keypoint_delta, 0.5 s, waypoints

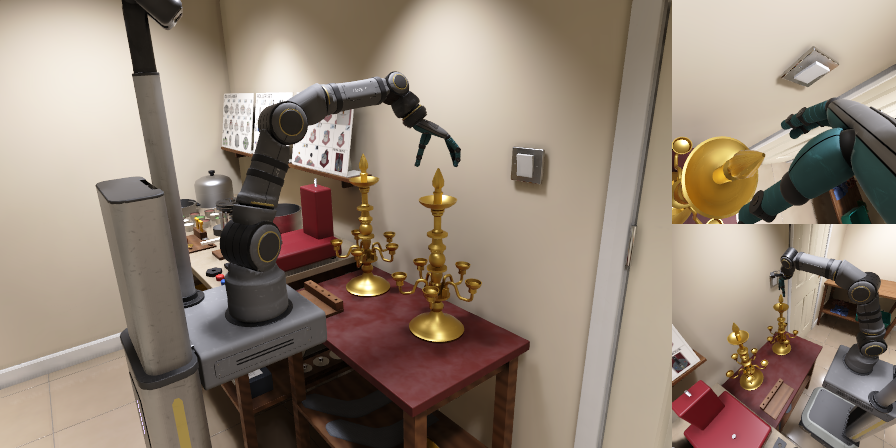R 245 217 1147, 0 100 0, 98 0 -20, 81, tips 13 -8 104, 20 87 105, 5 87 106. Base. Camera 704, -2 31 95, 100 6 0

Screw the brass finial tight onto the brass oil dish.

R420493445503500444494501556t500497500i500503499m500502500
